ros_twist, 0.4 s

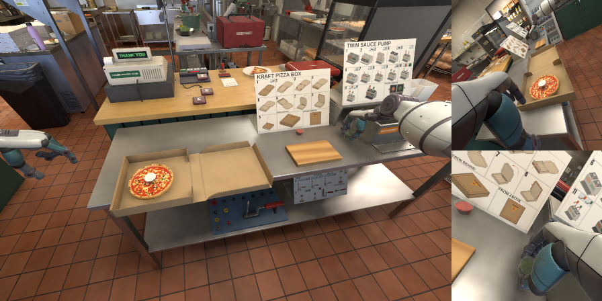R 793 -770 43, 1 0 -100, 99 -12 1, 32, tips 22 31 153, 33 83 155, 9 85 155. L 687 430 175, 5 -13 -99, -36 92 -14, 51, tips 21 -9 153, 21 -106 154, 8 -54 93. Base. Head -11 42. Camera 187 -17 611, 72 -15 -67, -20 -98 0

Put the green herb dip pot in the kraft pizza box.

right_twist: {linear: {x: -0.025, y: -0.001, z: 0.102}, angular: {x: 0.00, y: 0.00, z: 0.00}}
right_gripper: {position: 0.018}
right_thumb: {thumb_x: 0.000, thumb_y: 0.000, thumb_z: 0.000}
right_index: {index_x: 0.000, index_y: 0.000, index_z: 0.000}
right_middle: {middle_x: 0.000, middle_y: 0.000, middle_z: 0.000}
left_twist: {linear: {x: 0.000, y: 0.000, z: 0.000}, angular: {x: 0.00, y: 0.00, z: 0.00}}
left_gripper: {position: 0.051}
left_thumb: {thumb_x: 0.000, thumb_y: 0.000, thumb_z: 0.000}
left_index: {index_x: 0.000, index_y: 0.000, index_z: 0.000}
left_middle: {middle_x: 0.000, middle_y: 0.000, middle_z: 0.000}
cmd_vel: {linear: {x: 0.000, y: 0.000}, angular: {z: 0.000}}
head: {pan: 0.00, tilt: 0.00}
